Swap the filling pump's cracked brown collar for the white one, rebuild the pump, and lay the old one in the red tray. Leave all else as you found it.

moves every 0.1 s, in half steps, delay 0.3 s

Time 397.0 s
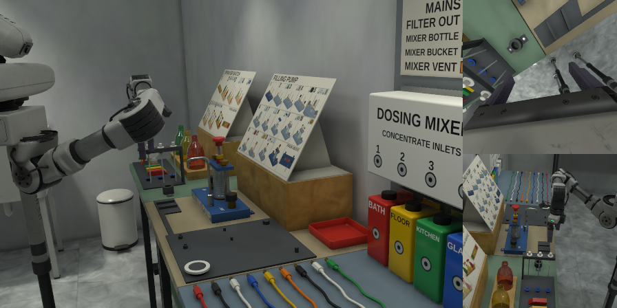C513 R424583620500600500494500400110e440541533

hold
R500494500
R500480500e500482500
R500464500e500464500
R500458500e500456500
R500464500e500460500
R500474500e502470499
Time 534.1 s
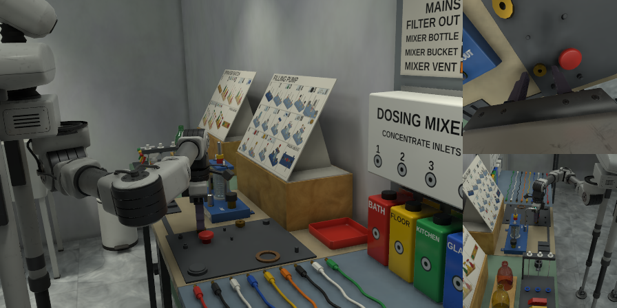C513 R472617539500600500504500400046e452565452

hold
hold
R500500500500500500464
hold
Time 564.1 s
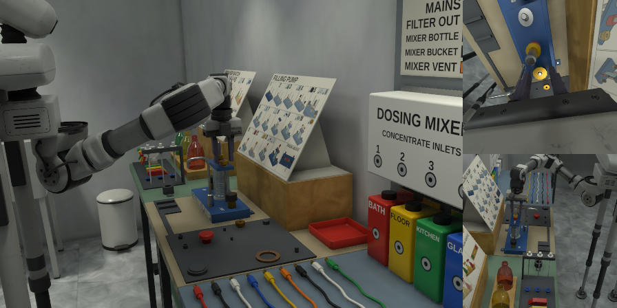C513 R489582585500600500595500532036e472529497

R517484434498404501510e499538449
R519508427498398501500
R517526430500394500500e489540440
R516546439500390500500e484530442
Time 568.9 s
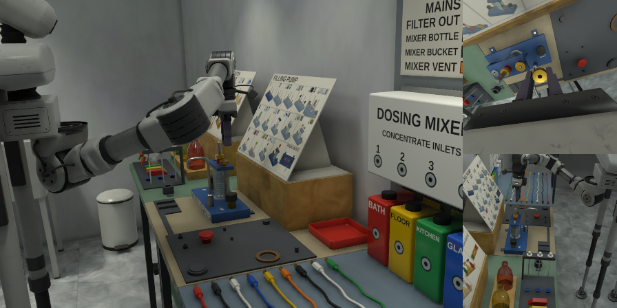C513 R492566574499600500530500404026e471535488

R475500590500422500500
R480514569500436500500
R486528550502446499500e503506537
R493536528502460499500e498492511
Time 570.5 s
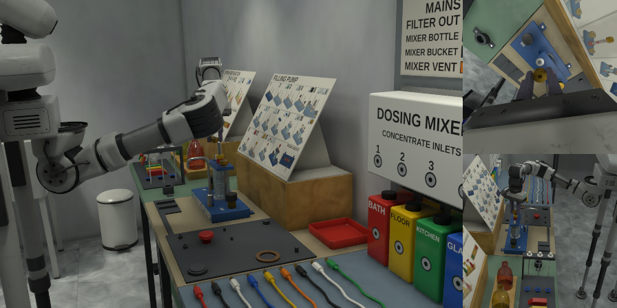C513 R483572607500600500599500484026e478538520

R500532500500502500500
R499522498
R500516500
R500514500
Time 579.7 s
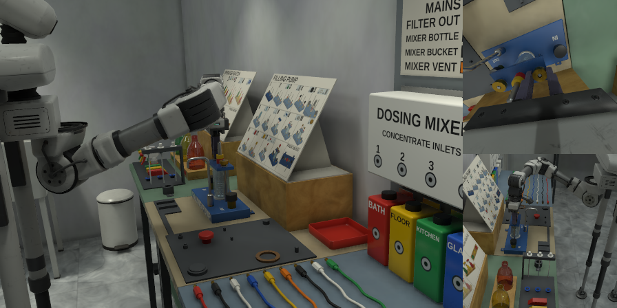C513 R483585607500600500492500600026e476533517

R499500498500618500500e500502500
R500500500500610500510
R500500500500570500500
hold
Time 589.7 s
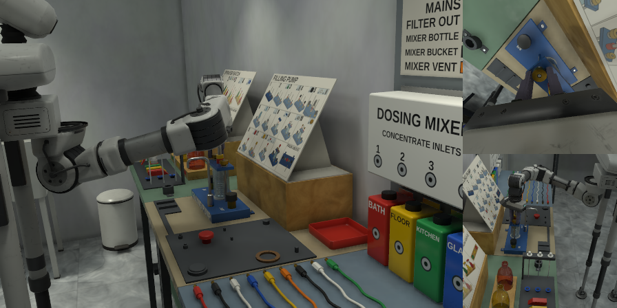C513 R482586607499600500598501481026e480545518

R502500499500620500500
R502500499500620500500
R502500499500620500500
R502500499500620500500
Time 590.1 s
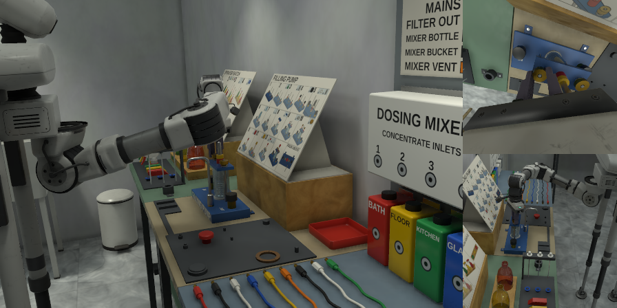C513 R482585607500600500565500424025e479542518

R502500499500620500500e486462497
R502500499500620500500e495486498
R501500497500620500500
R501500497500620500500e499500498
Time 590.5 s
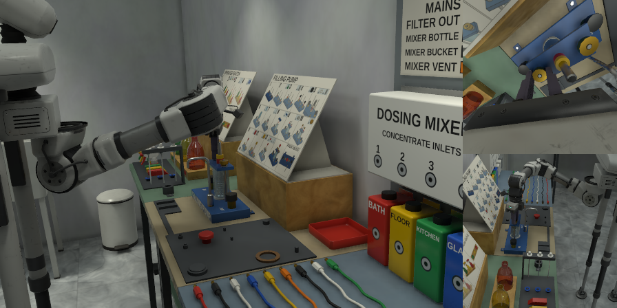C513 R482585607500600500482500402025e477536517

R501500497500620500500e502506499
R501500497500618500500
R501500497500618500500e501502497
R501500497500620500500e501504497
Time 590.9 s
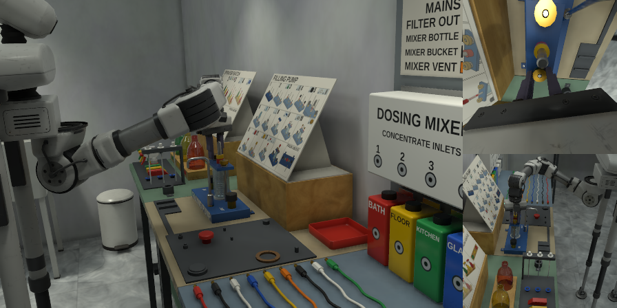C513 R482586607500600500412500452025e476533517

R501500497500620500500e499496496
R501500497500618500500e501502497
R501500497500618500500
R501500497500620500500e501506497
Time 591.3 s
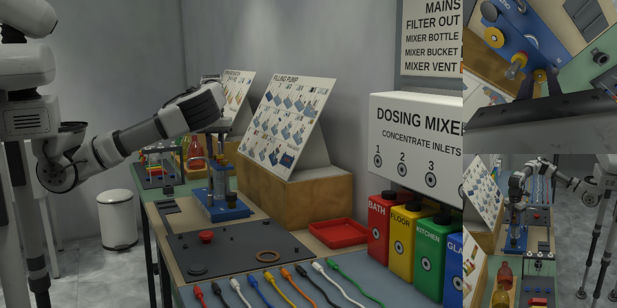C513 R483586607500600500407500537025e477533517

R499500498500620500500
R499500498500618500500e499500498
R499500498500618500500e503506497
R499500498500618500500e501500497
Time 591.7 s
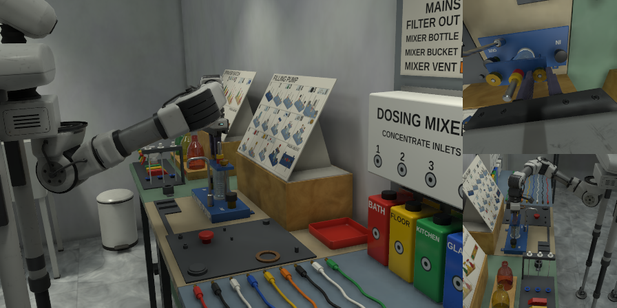C513 R483586607500600500470500595025e476533517

R499500498500618500500e502506499
R499500498500620500500
R500500500500612500511e493484498
R500500500500570500500
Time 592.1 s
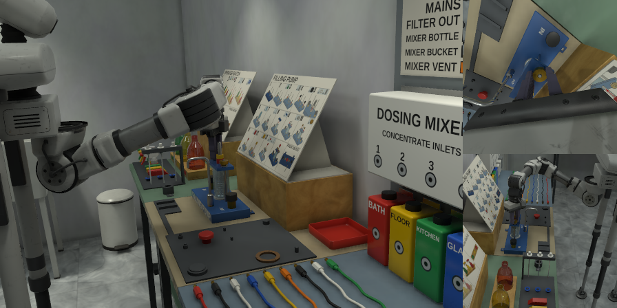C513 R483586607500600500554500584025e476533517

hold
hold
R500500500500500500500
R500500500
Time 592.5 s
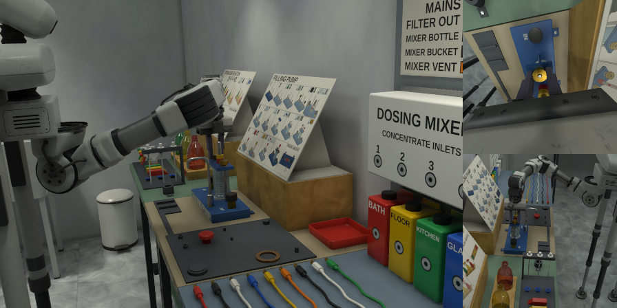C513 R483586607500600500594500534025e476531517

hold
hold
R500500500500452500500
R500500500500404500500
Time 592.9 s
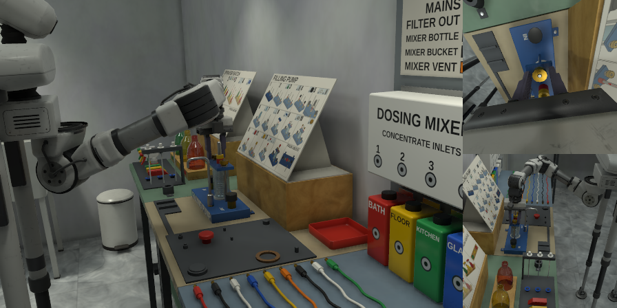C513 R483586607500600500594500534036e476531517

R500500500500386500500
R500500500500386500500
R500500500500386500500
R500500500500386500500
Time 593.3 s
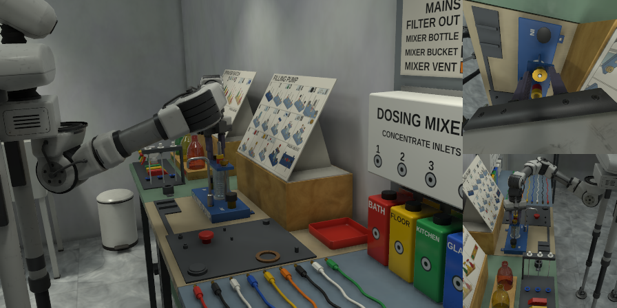C513 R483586607500600500570500572036e477534517

R500500500500386500500
R500500500500386500500
R500500500500386500500
R500500500500386500500e501504497
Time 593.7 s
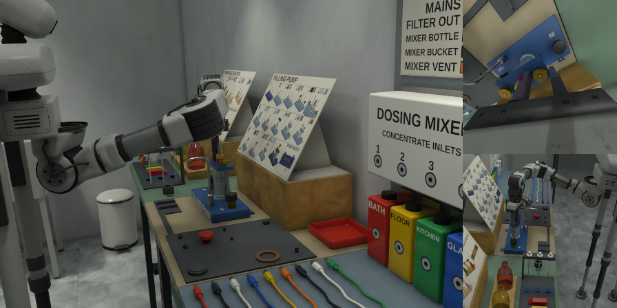C513 R483586607500600500491500600036e479540518

R500500500502386499500
R500500500500386500500
R500500500500386500500e500500500
R500502500500386500500e497486497
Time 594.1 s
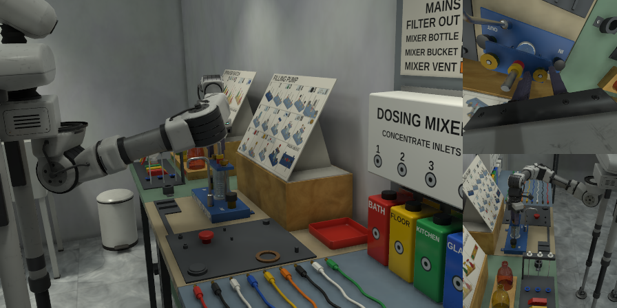C513 R483586607500600500419500559036e480543518

R500500500500384500500
R500500500500384500500
R500500500500386500500e497492499
R500500500500386500500
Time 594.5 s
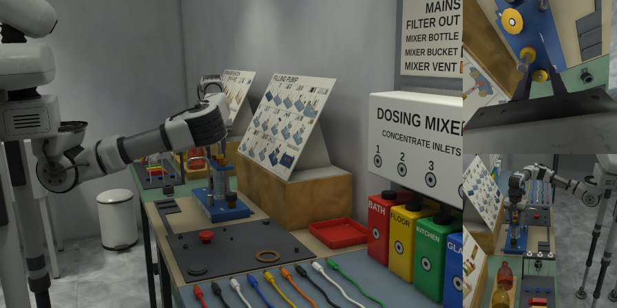C513 R483586607500600500403500478036e480543518

R500498500500386500500
R500500500500386500500e499498498
R500502500500386500500e497486497
R500500500500394500464
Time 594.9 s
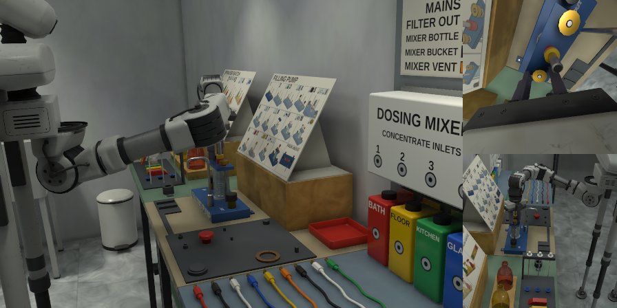C513 R483586607500600500453500411036e480543518

R500500500500436500500
hold
hold
hold
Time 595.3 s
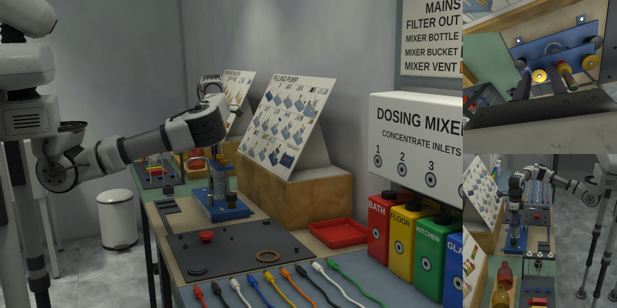C513 R483586607500600500530500405036e480544518

hold
hold
hold
R501500497500546500500
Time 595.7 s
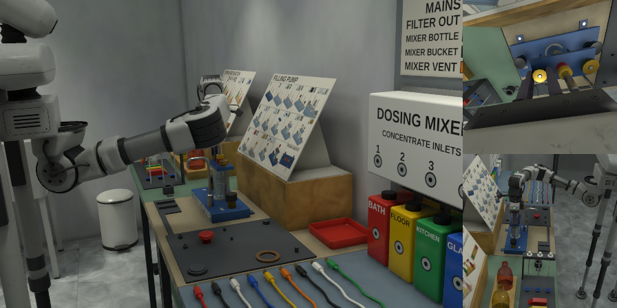C513 R483586607500600500533500405025e480544518

R501500497500592500500
R501500497500610500500
R501500497500612500500
R501500497500614500500
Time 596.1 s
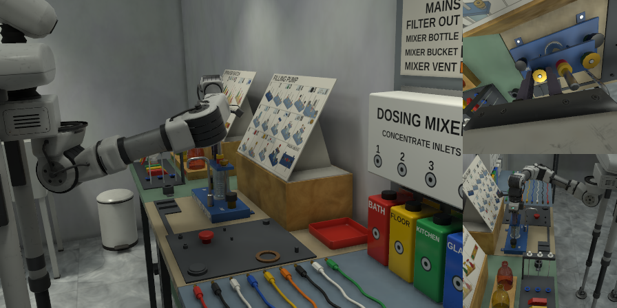C513 R483586607500600500510500401025e480543518

R501500497500614500500
R501500497500612500500
R501500497500612500500
R502500499500612500500e497494499
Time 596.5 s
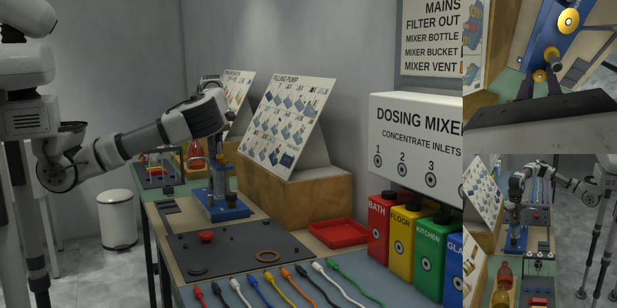C513 R483586607500600500434500425025e478538517

R502500499500608500500
R502500499500590500500e497492499
R501500497500568500500
R501500497500558500500e504512499
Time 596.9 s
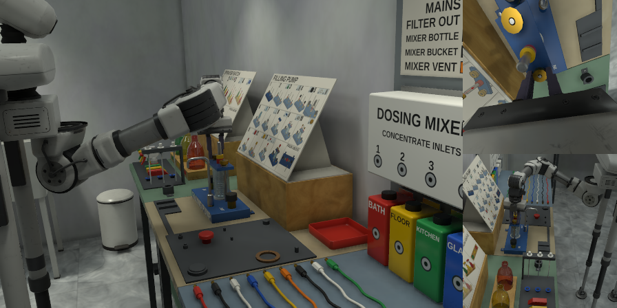C513 R483586607500600500400500498025e477534517

R501500497500556500500
R502500499500556500500e501504497
R502500499500556500500
R502500499500556500500
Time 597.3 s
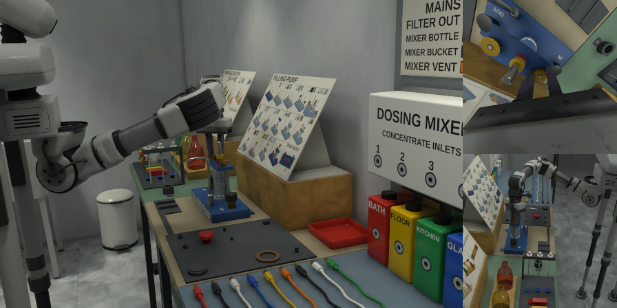C513 R483586607500600500412500547025e476533517

R501500497500558500500e501502496
R501500497500558500500e506516498
R502500499500556500500
R502500499500542500500
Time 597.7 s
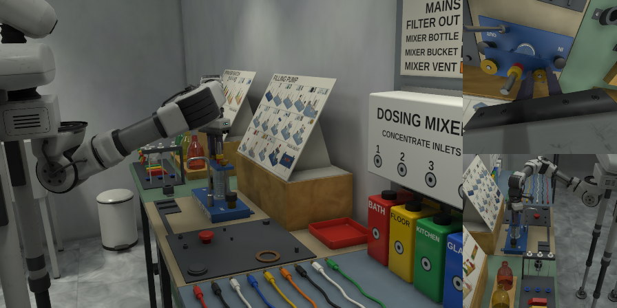C513 R482586607500600500437500578025e476532517

R500500500500492500500
hold
hold
hold
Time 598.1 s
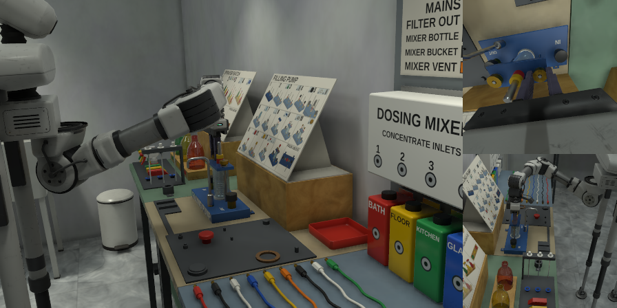C513 R482586607500600500463500593025e477534517

hold
hold
R499500498500496500511
R499496498
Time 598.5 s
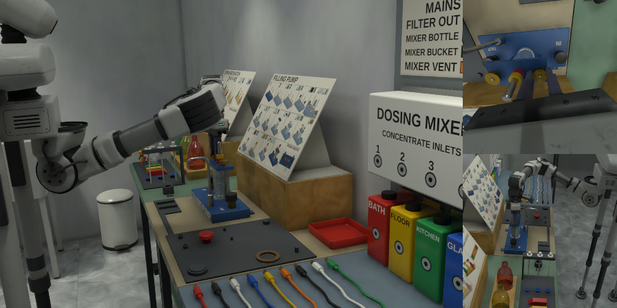C513 R483586607500600500456500590025e477534517

R499480498500494500500
R500460500500492500500
R499430498501482497500
R499424496499470498500
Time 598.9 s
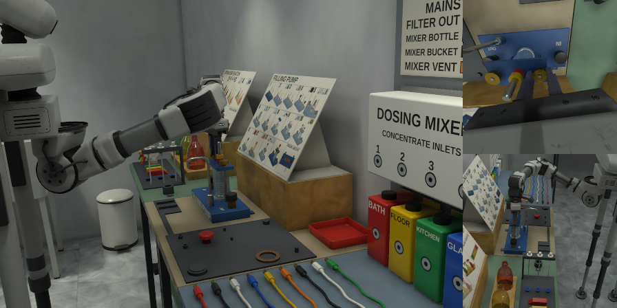C513 R483586607500600500455500590025e477534517

R505438485498460501500
R510452469500452500500
R517470447500444500500
R521490433500440500500
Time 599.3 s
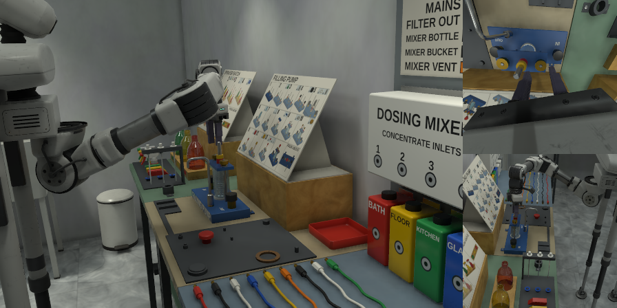C513 R483572606500600500441500581036e475530518

R523504432498442501500
R522514437498446501500
R515532454500460500500
R510552469500476500500
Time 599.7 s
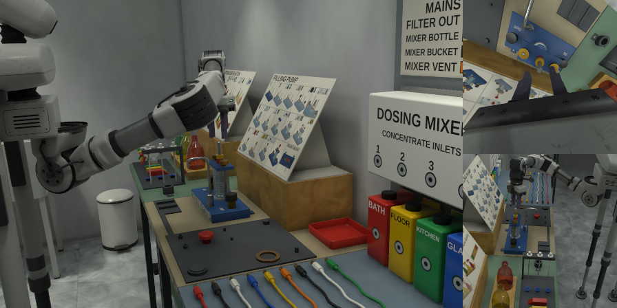C513 R486567594500600500414500550036e475531509

R505566485498488501500
R501568497
R500554500500500500500
R500534500
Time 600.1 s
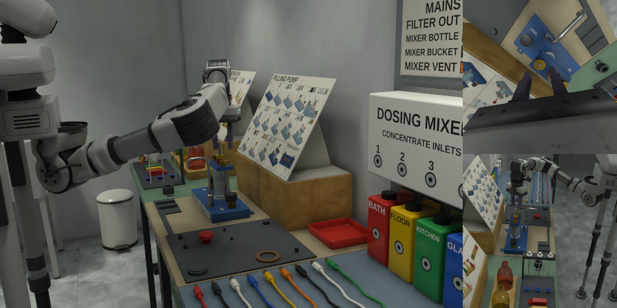C513 R489575585500600500403500526036e476538499

R500514500
R500504500500500500464
hold
hold
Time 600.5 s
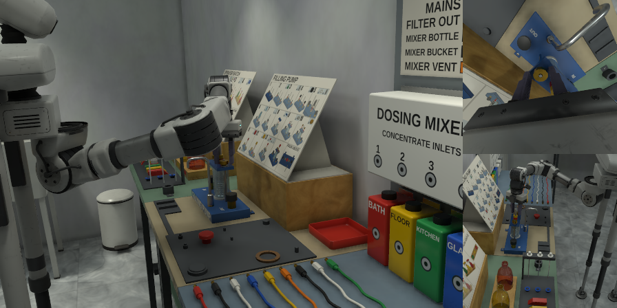C513 R489586585500600500403500525036e477544498

hold
hold
hold
hold
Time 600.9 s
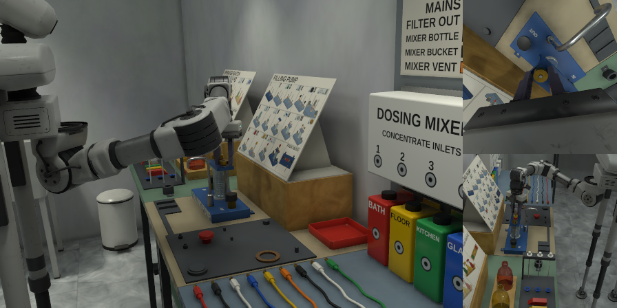C513 R489586585500600500403500525027e477544498

hold
R502500499500524500500
R502500499500548500500
R502500499500556500500e497492499
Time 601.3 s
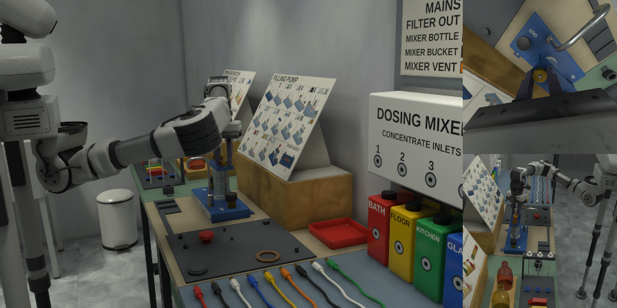C513 R489586585500600500403500525027e477544498

R503500501500556500500
R503500501499556498500
R502500499499558498500
R504500499500558500500
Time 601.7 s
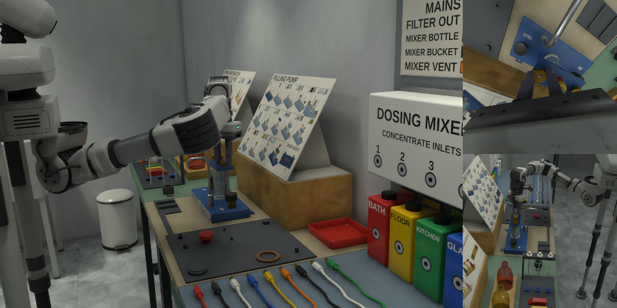C513 R489586585500600500416500554025e477542497

R504500499500556500500
R504500499499544498500
R502500499499530498500
R502500499500524500500
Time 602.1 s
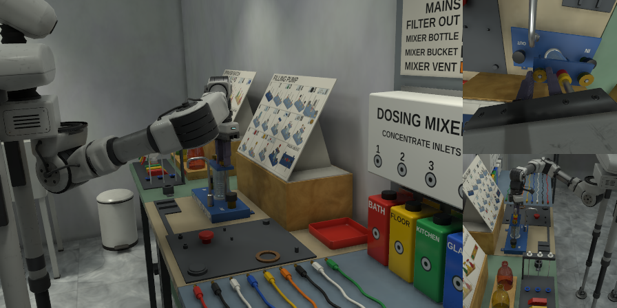C513 R489586585500600500444500583025e476539497

R502500499500522500500
R504500499500522500500
R504500499500522500500
R502500499499522498500
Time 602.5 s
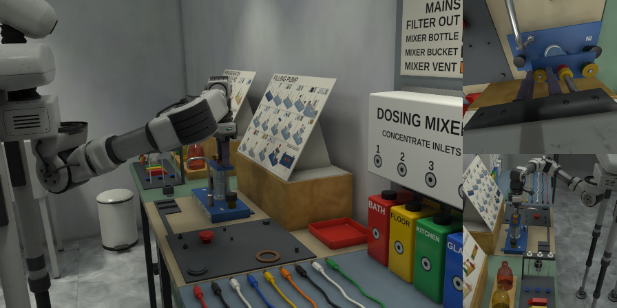C513 R489586585500600500462500593025e475537497

R500500500500496500500
hold
hold
hold
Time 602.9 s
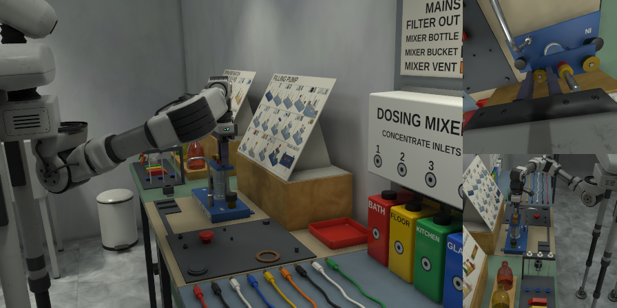C513 R489586585500600500473500596025e474536497

hold
R500500500500496500511
R500496500499494498500
R500478500499486498500
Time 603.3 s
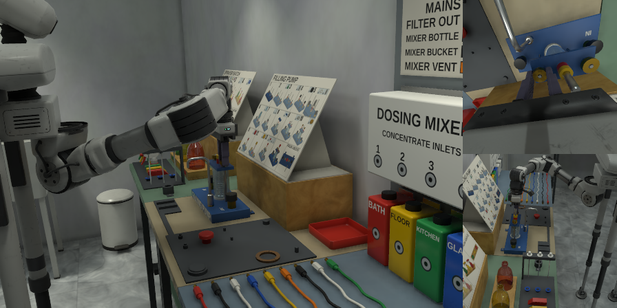C513 R489586585500600500470500595025e475536497

R499454498500472500500
R495428487502452499500
R489434470500436500500
R486464450500424500500
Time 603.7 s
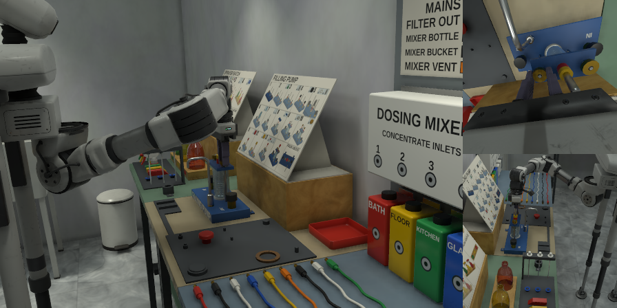C513 R489585585500600500463500593029e474536497

R481486435500416500500
R475502420498406501500e476514426
R475514411498396501524e466512417
R479528412498392501500e458510411
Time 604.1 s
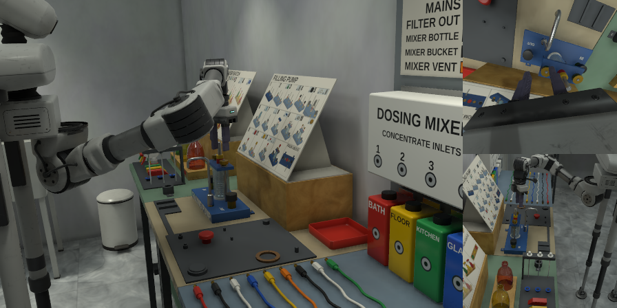C513 R487573577500600501423500564036e473535492

R482542415498390501500e453512415
R486554420499390503500e453522421
R489564423499392503500e451530424
R492568424501392502500e449532429
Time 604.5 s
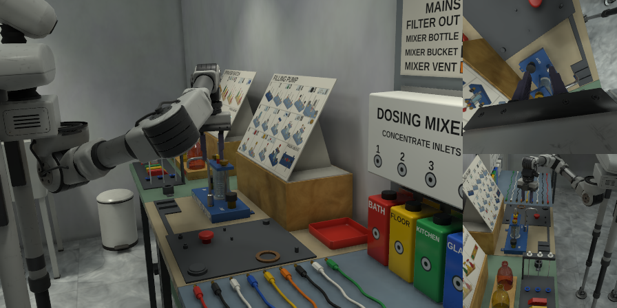C513 R482576559501600500400501492036e466538475

R492568424500390500500e449542433
R492568424500390500500e450562437
R493568426498394501500
R494564436498404501500e450544454
